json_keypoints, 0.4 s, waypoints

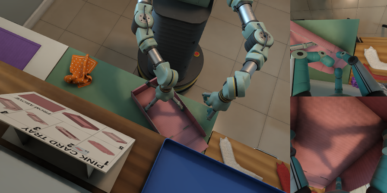R 637 45 13, 8 3 -100, -76 65 -4, 142, tips 0 -106 129, 94 54 130, -93 53 131. L 661 262 129, 8 -15 -99, -33 93 -17, 9, tips 0 0 147, 16 -10 109, -16 -9 108. Base. Camera 1122 56 1191, -38 -8 -92, -28 96 3
{"right": {"points": [627.0, 41.5, 132.3, 698.3, -7.4, 16.2, 575.4, 98.1, 9.4], "thumb": [0.0, -106.3, 129.1], "index": [93.5, 53.7, 130.4], "middle": [-92.8, 53.3, 130.7]}, "left": {"points": [651.2, 279.5, 247.6, 656.3, 275.1, 126.9, 666.1, 248.0, 131.9], "thumb": [0.0, 0.3, 146.8], "index": [16.3, -9.8, 108.7], "middle": [-16.2, -9.2, 108.0]}, "base": [0.0, 0.0, 0.000]}

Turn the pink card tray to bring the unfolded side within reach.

{"right": {"points": [626.6, 30.9, 132.4, 701.2, -11.2, 15.7, 568.8, 82.1, 9.9], "thumb": [0.0, -106.7, 128.8], "index": [93.9, 53.9, 130.1], "middle": [-92.6, 54.0, 131.1]}, "left": {"points": [650.6, 279.7, 247.3, 655.7, 275.6, 126.6, 665.5, 247.9, 131.6], "thumb": [0.0, 0.9, 146.9], "index": [16.4, -9.8, 109.5], "middle": [-16.0, -9.2, 108.1]}, "base": [0.6, 0.0, 0.000]}
